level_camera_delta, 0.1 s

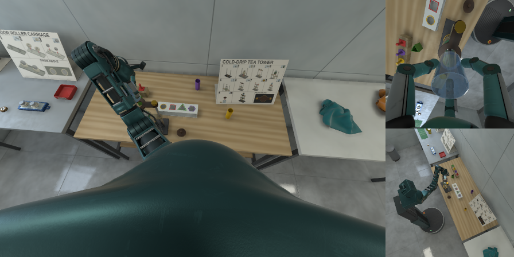R -279 515 429, 0 100 0, -21 0 -98, 52, tips 0 -34 152, 30 17 152, -29 17 152. Base. Camera 882, 0 90 43, 100 0 0

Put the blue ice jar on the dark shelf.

R500512500500500500486t500513496i482490493m518492494 B500500500
